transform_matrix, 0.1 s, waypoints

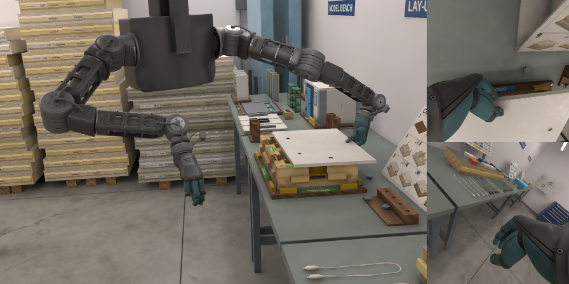R 484 -168 125, 0 0 -100, 99 -16 0, 20, tips 15 29 124, 23 65 126, 6 64 125, -10 40 66. L 356 590 112, 12 -97 -19, 7 -18 98, 0, tips 14 -38 124, 21 -52 125, 5 -50 124, -12 -51 122. Base. Camera 1534 -658 657, -84 45 -30, 49 87 -6
right matrix: 0.164 0.986 -0.001 0.484 0.986 -0.164 0.000 -0.168 0.000 -0.001 -1.000 0.125; gripper: 0.020; thumb: 0.015 0.029 0.124; index: 0.023 0.065 0.126; middle: 0.006 0.064 0.125; ring: -0.010 0.040 0.066
left matrix: 0.991 0.068 0.119 0.356 0.129 -0.182 -0.975 0.590 -0.044 0.981 -0.189 0.112; gripper: 0.000; thumb: 0.014 -0.038 0.124; index: 0.021 -0.052 0.125; middle: 0.005 -0.050 0.124; ring: -0.012 -0.051 0.122
base: 0.000 0.000 0.000

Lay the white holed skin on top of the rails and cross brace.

right matrix: 0.164 0.986 -0.001 0.485 0.986 -0.164 0.000 -0.168 0.000 -0.001 -1.000 0.124; middle: 0.006 0.065 0.125
left matrix: 0.991 0.066 0.120 0.357 0.132 -0.213 -0.968 0.589 -0.038 0.975 -0.219 0.109; thumb: 0.020 -0.080 0.099; index: 0.019 -0.026 0.112; middle: 0.005 -0.042 0.119; ring: -0.012 -0.047 0.120
base: 0.000 0.000 0.001
